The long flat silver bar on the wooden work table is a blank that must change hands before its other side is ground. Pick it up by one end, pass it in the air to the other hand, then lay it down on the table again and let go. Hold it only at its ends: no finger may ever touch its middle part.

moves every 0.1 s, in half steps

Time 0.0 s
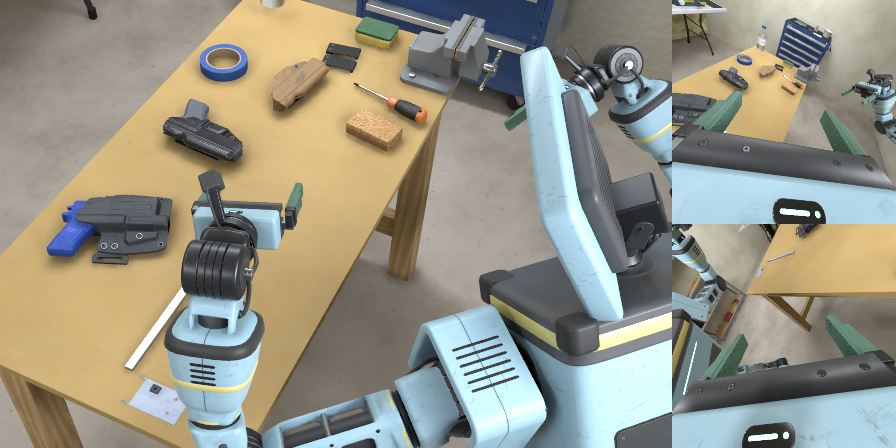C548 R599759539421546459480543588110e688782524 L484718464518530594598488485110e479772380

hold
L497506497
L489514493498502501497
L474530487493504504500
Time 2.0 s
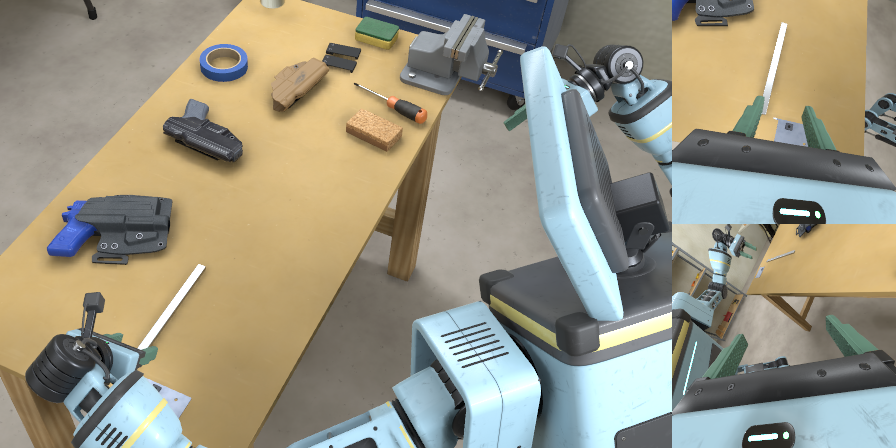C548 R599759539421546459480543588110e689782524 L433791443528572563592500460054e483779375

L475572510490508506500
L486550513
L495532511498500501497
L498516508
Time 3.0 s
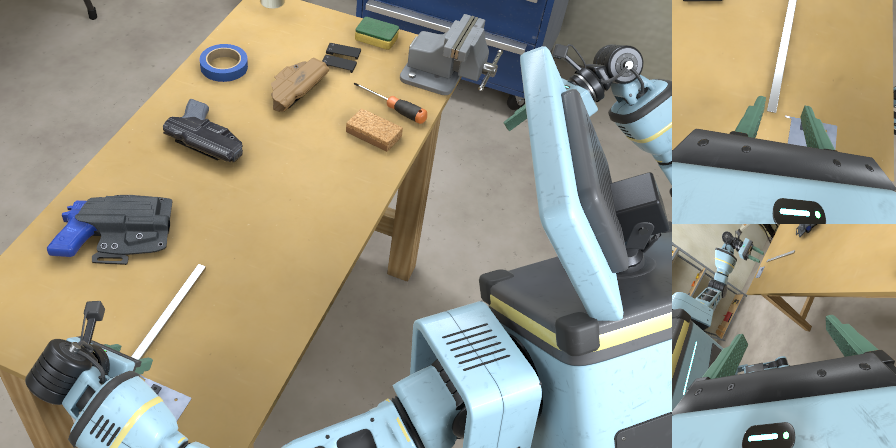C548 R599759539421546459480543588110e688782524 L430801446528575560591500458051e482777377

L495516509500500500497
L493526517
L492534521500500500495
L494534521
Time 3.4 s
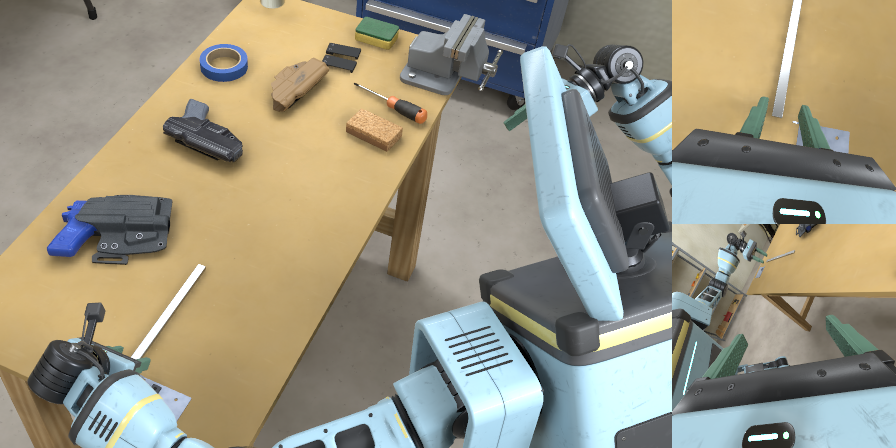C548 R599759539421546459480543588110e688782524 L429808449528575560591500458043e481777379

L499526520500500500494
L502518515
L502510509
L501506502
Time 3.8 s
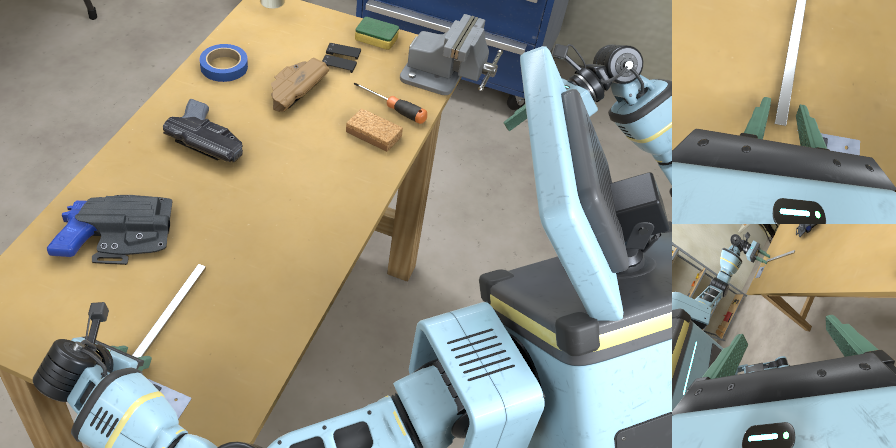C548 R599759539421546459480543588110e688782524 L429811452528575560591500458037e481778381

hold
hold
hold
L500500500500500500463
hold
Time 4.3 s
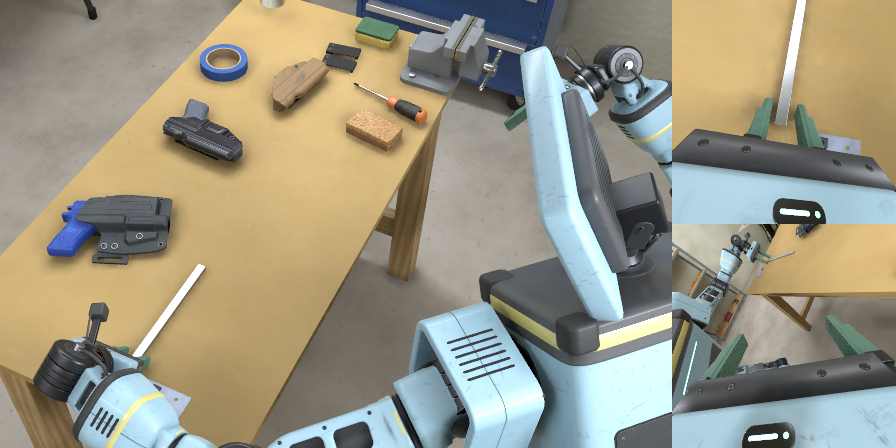C548 R599759539421546459480543588110e688782524 L429811452528575560591500458025e481778381

hold
hold
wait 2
R496500499 L500494500
R490500499502498501500 L502484501
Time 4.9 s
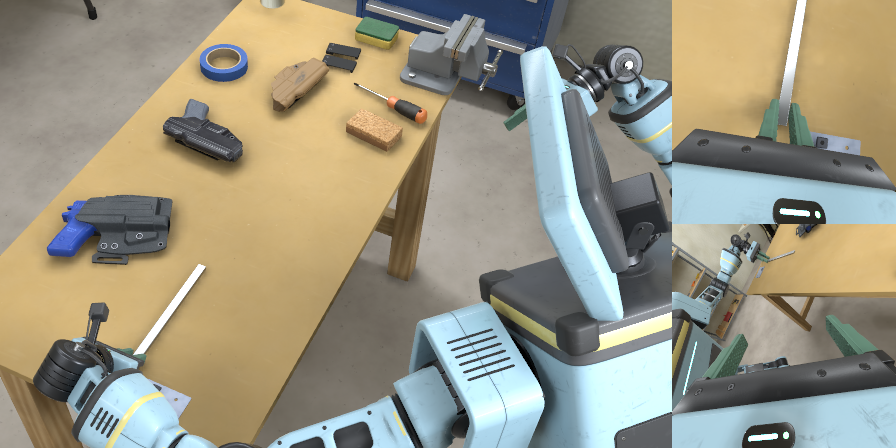C548 R599759539421546459480543588110e688782524 L429811452528575560591500458015e481778381

R480498499506496500494 L507464506
R466498495511494499500 L515444514
R452496493515490500490 L530432527500504500500
R442498493516490500500 L549432540500510500500
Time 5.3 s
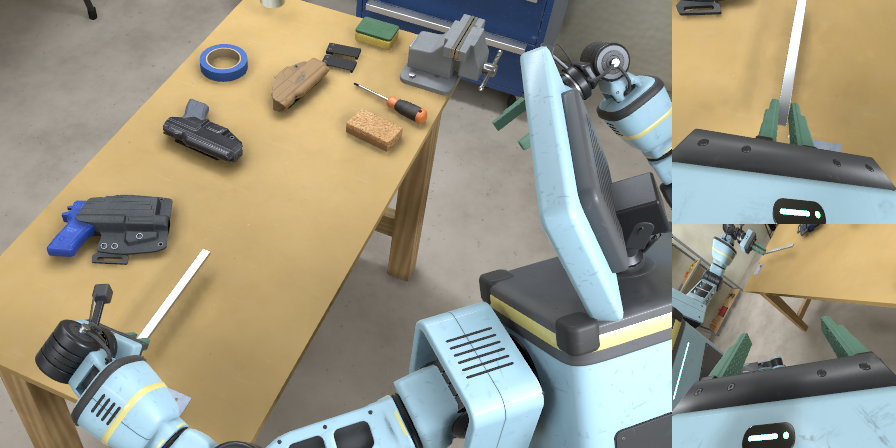C548 R592759538423549459475537590097e682780525 L432800455528575559590500457015e480774380

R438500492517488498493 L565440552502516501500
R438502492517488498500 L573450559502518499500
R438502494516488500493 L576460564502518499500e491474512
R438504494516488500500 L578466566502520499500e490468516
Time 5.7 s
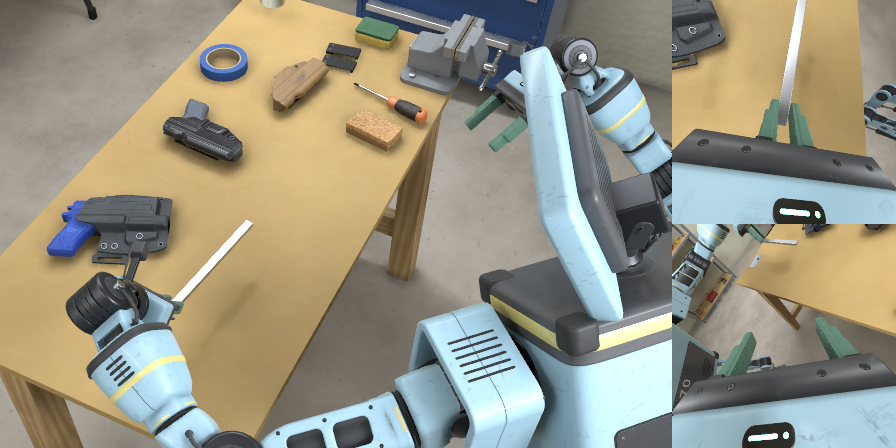C548 R578759537428555458467526591083e670775527 L448790467535576555584500446015e478769381

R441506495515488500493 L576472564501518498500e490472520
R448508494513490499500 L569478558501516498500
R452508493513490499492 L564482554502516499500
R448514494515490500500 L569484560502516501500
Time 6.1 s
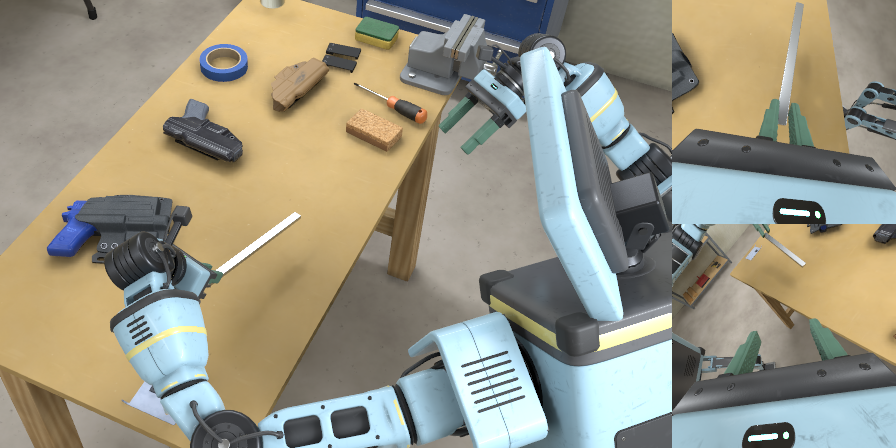C548 R567761536432560458459517590068e659770526 L463785479542575550577499436002e477768388

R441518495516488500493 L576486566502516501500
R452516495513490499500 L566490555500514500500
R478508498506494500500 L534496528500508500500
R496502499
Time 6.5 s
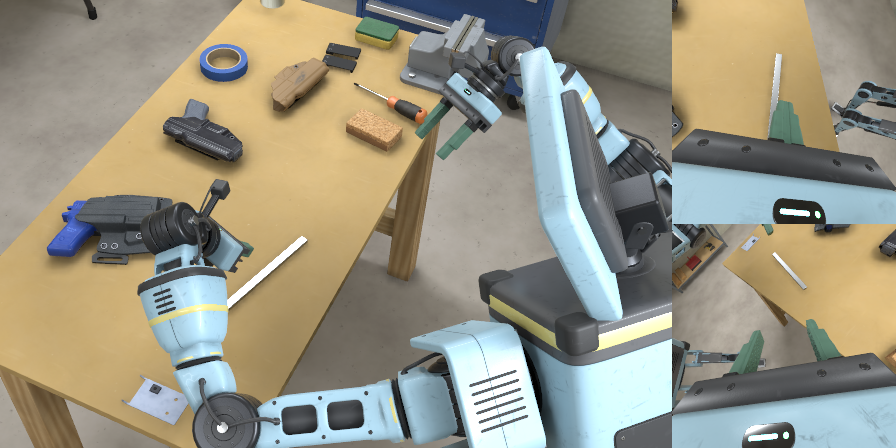C548 R557764535435564458453510588061e651766524 L476783489547576546571500429000e477774399

hold
hold
L492504492500500500510
L482510481500498500518
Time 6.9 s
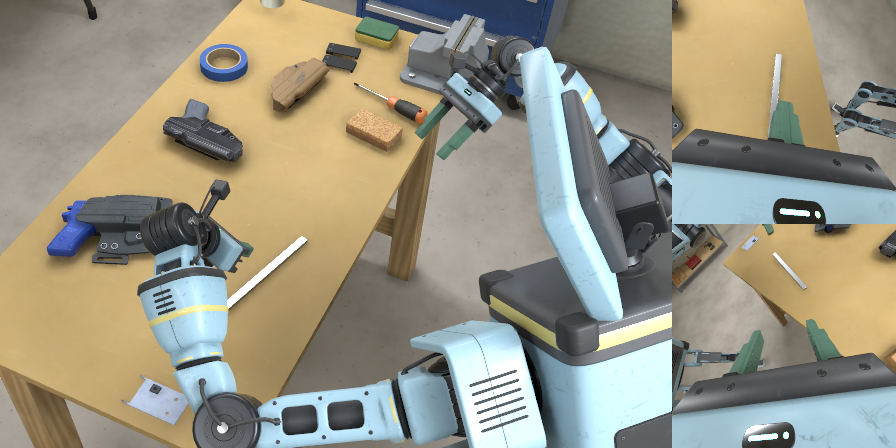C548 R557764535435564458453510588061e651766524 L475783488547575546571500429000e477774398

L467518462498496499500
L454530446498494501518
L445542434498492501500e505428419
L445552434498492501516e506384423
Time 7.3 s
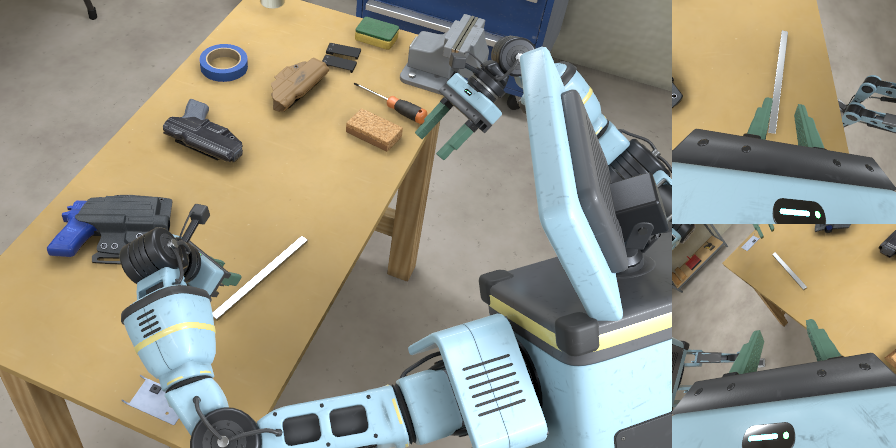C548 R557764535435564458453510588061e651766524 L466790478544576547574499432032e477766386

L457554451499494502500e506398456
L476556475499494502505
L491542494
L501526502
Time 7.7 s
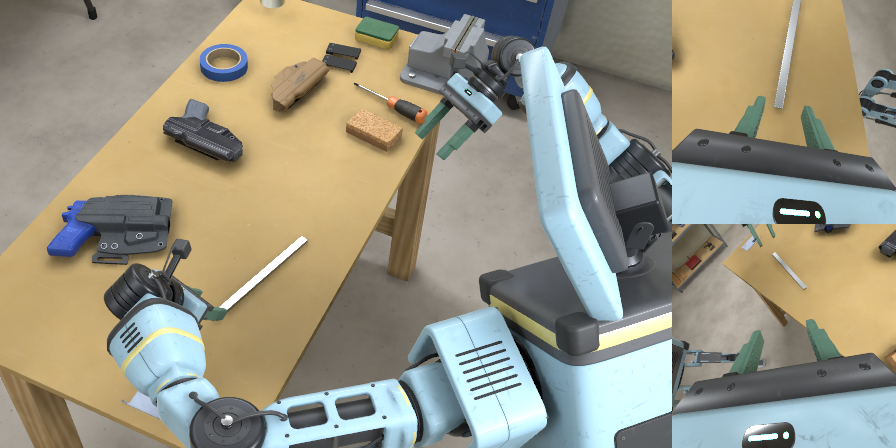C548 R558764535435564458453510588061e651766524 L460799471541577549576500435051e478752380

L505512505
hold
hold
L500500500
L500502500
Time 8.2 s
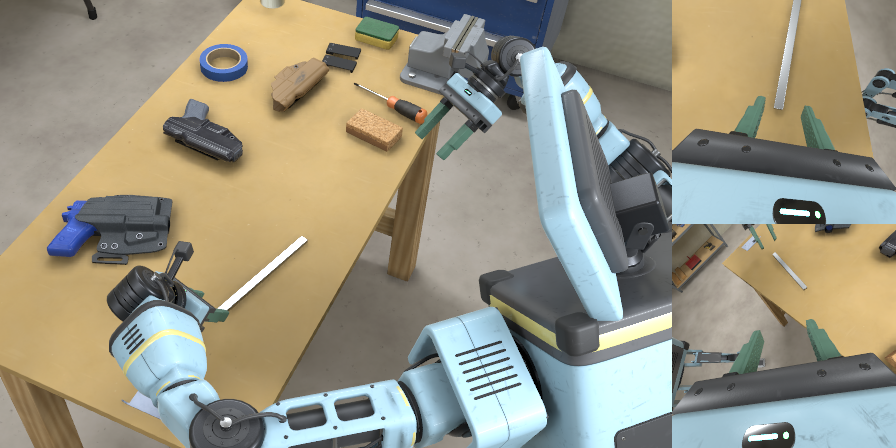C548 R557764535435564458453510588061e651766524 L460802472541577549576500435051e478753380

L501508504
L504516509500498500497
L508526517
L511534520500500500494
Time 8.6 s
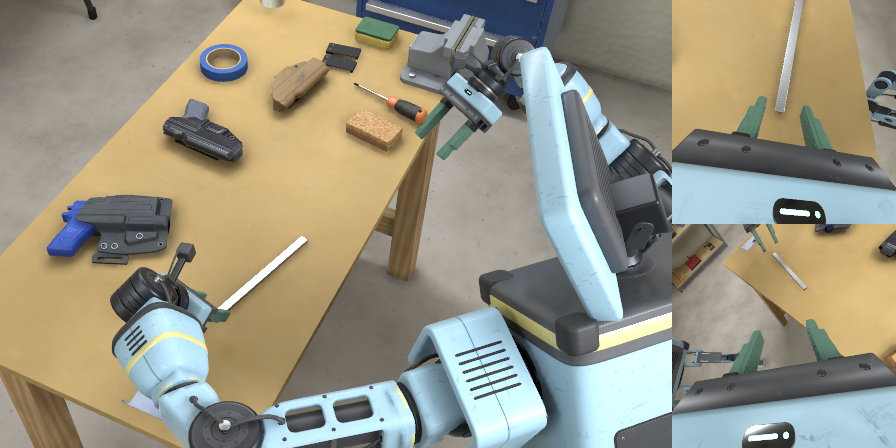C548 R557764535435564458453510588061e651766524 L461805474541577549577500436048e477757381

L511534520
L510526517500500500494
L507516512
L506510508
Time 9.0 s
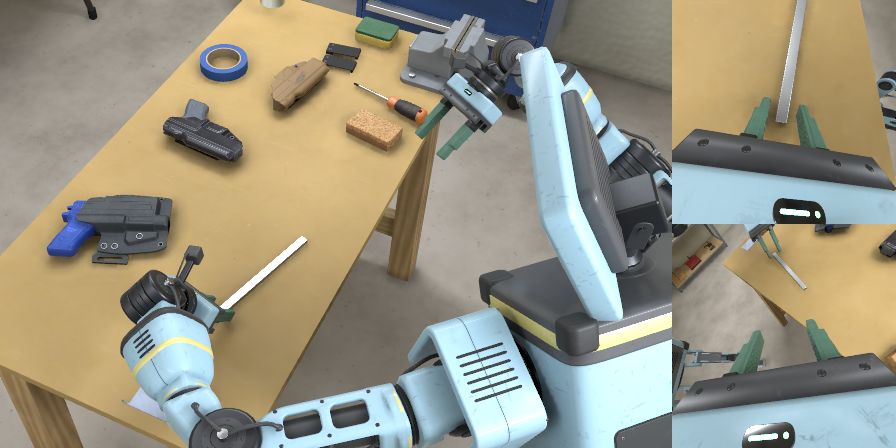C548 R557764535435564458453510588061e651766524 L463811478541577549577500436037e477764383

hold
L500502500
hold
hold
L500500500500500500463
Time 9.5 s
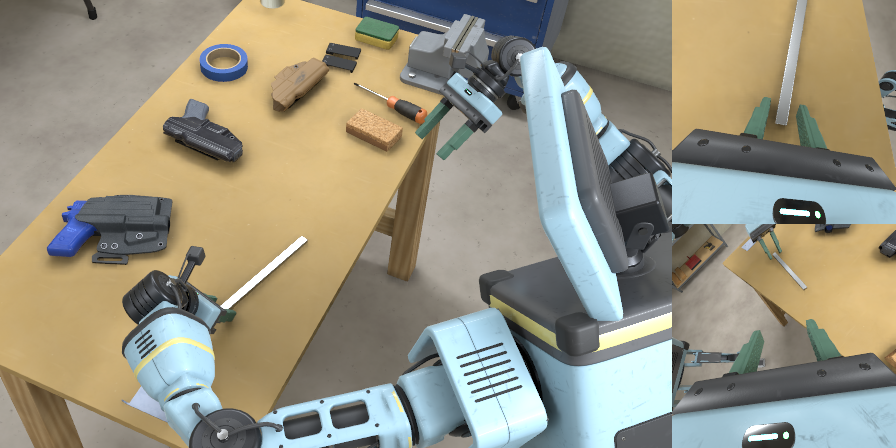C548 R557764535435564458453510588061e651766524 L463811478541577549577500436037e477765383

hold
hold
hold
L500498500
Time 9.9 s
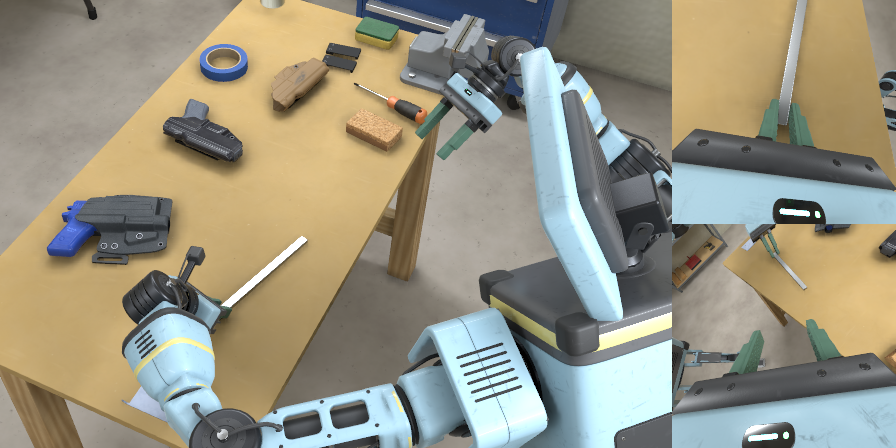C548 R557764535435564458453510588061e651766524 L463811478541577549577500436015e477765383

L500490500
L501478502
L505456505
L511436511500504500500
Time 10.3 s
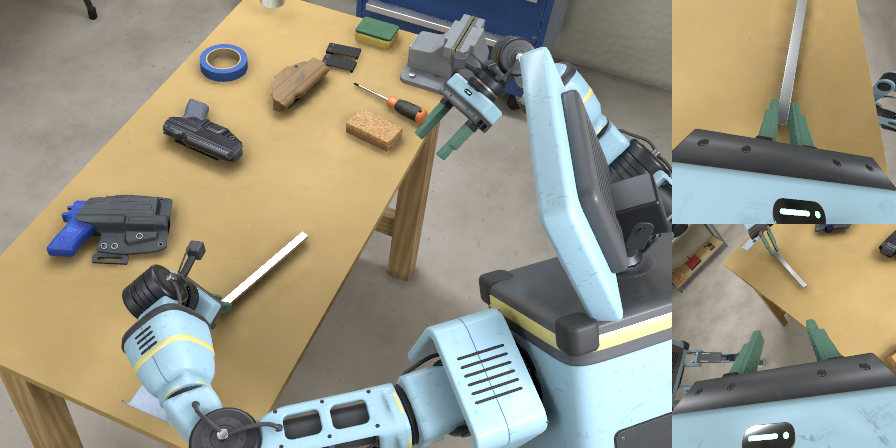C548 R557764535435564458453510588061e651766524 L464807478541577549577500436015e477763383

R496502499502498501500 L523424521500508500500
R492506500502498501497 L537422533501512498500
R482510499504496499500 L548432544501514498500
R476514498506494500500 L558442553502514501500
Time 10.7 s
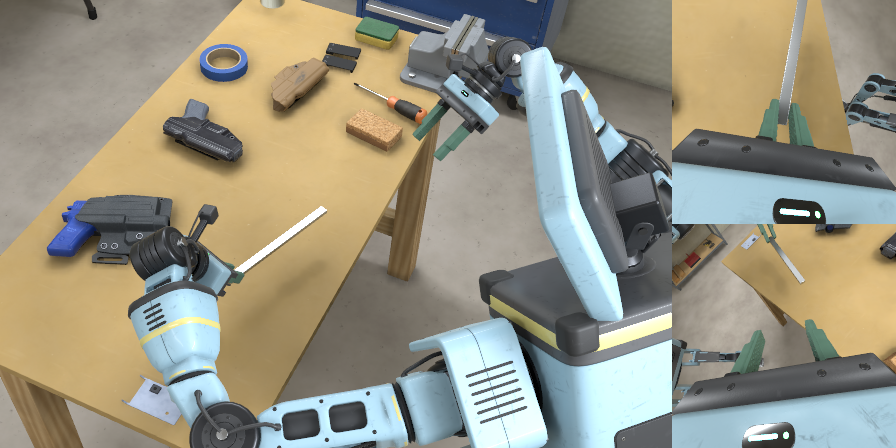C548 R555765535436564458451508587058e649766524 L471791484545577545571499430015e476769392

R470520496508492500500 L565456559502514501500
R468526498509492498496 L569464560501514498500
R468526498509492498500 L568474562501514498500
R468526496508492500500 L565480559502512501500
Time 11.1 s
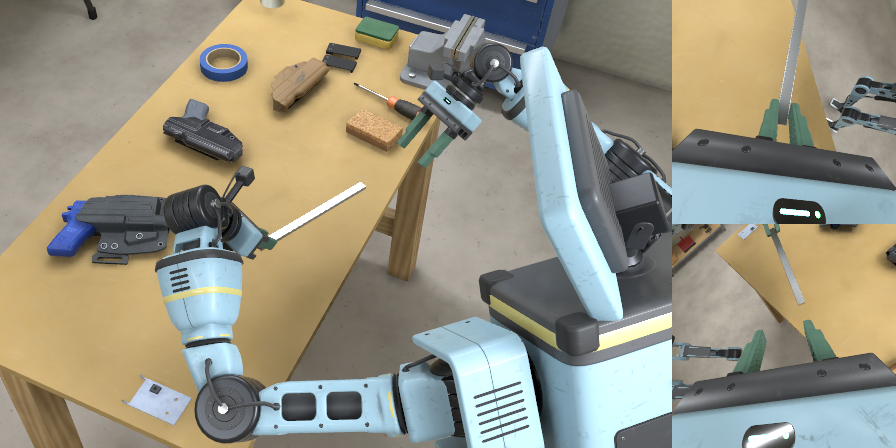C548 R549770535439568458446504584054e642764521 L486783497549577540564499423015e477775408

R474524497508494500500 L557486550502510501500
R482520499506494500500 L547492540502508499500
R488514499 L532496527501506498500
R492508500502500501497 L520496518
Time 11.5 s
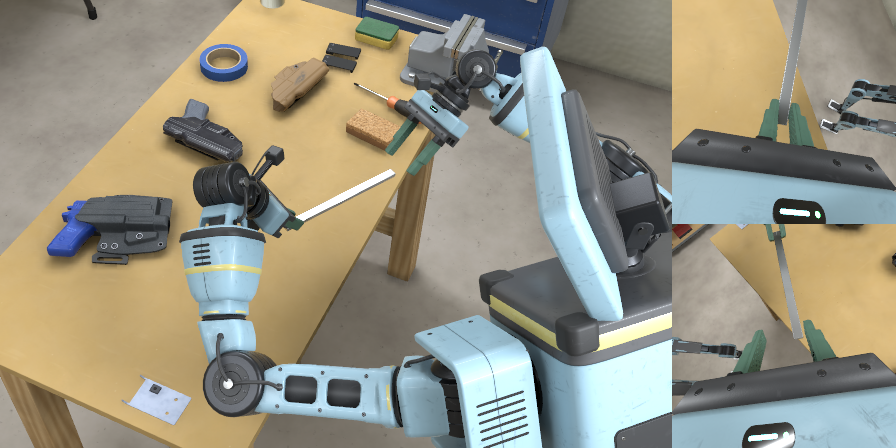C548 R544774534441569458442500582054e638763519 L496782505552577537559500419015e479777419

R496504499502500501497
hold
hold
L500500500
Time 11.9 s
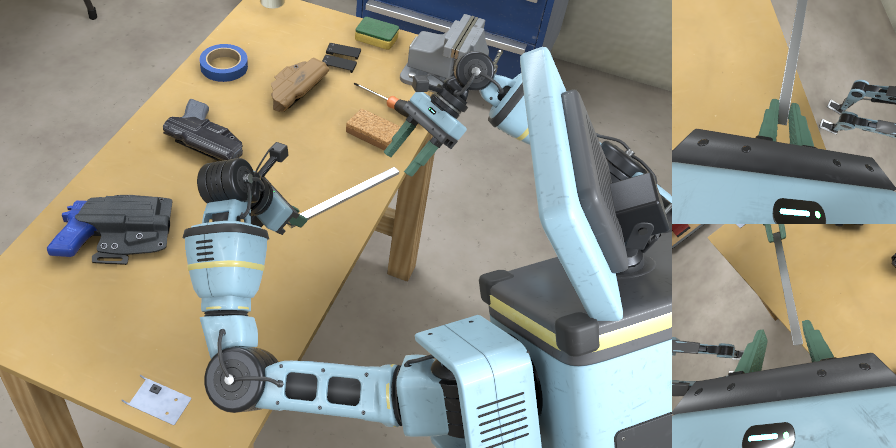C548 R544774534441570459442500582051e638763519 L497781506552577537558500419015e479777420

hold
hold
R498510506498500499500
R493520511498500499493
R487530511
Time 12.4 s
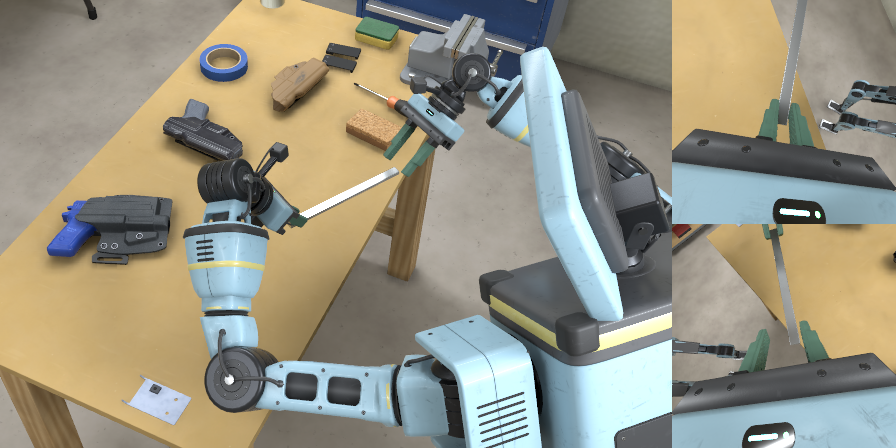C548 R543777536441569458442500582044e637763519 L497781506552577537558500419015e479777420

R483534510498500501492
R486528505
R490518499
hold
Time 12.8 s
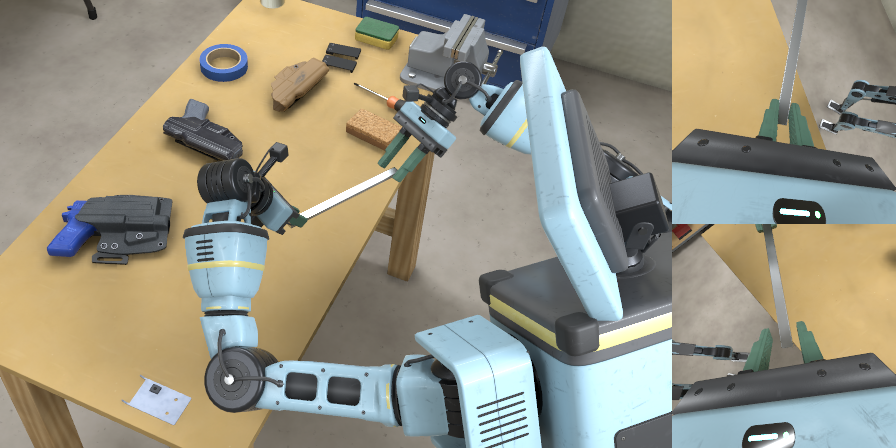C548 R540783536441568457442501581036e634764517 L497781506552577537558500419015e479777420

R498502499
hold
R500500500500500500465
hold
hold
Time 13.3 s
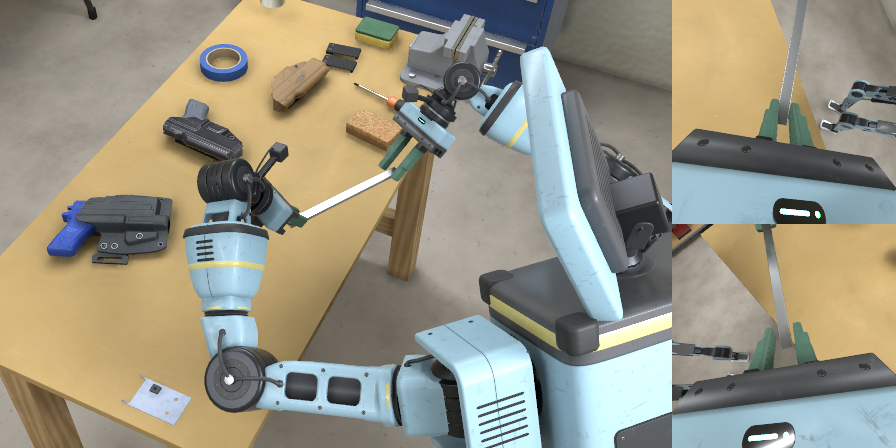C548 R540783536441568457442501582019e634764517 L497781506552577537558500419015e479777420

hold
hold
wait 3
L500500500500502500536
hold
